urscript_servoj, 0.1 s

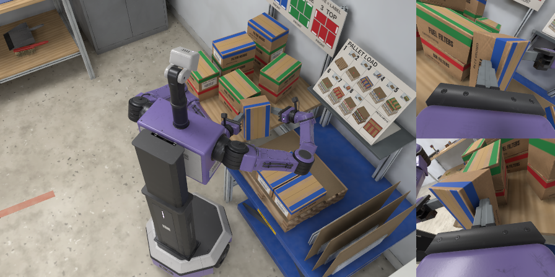R joints 65 61 98 81 139 68 -102, 562 -206 168, 15 93 -32, 95 -23 -22, 0. L joints 70 3 68 108 -63 134 68, 446 -86 162, 99 -7 -15, -4 -98 17, 0. Torso joints 683. Base. Camera -739 -626 1705, 51 32 -80, 52 -86 -2
servoj([1.1276, 1.0650, 1.7139, 1.4123, 2.4235, 1.1829, -1.7815]) # right
rq_move(255) # right
servoj([1.2243, 0.0545, 1.1871, 1.8893, -1.0920, 2.3321, 1.1890]) # left
rq_move(255) # left
set_torso([0.683])
set_base([0.000, 0.000, 0.0000])

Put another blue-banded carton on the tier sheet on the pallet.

servoj([1.1339, 1.0774, 1.7088, 1.4463, 2.4175, 1.1860, -1.7636]) # right
rq_move(241) # right
servoj([1.2268, 0.0474, 1.2056, 1.8806, -1.0748, 2.3068, 1.1946]) # left
rq_move(254) # left
set_base([0.000, 0.000, -0.0004])
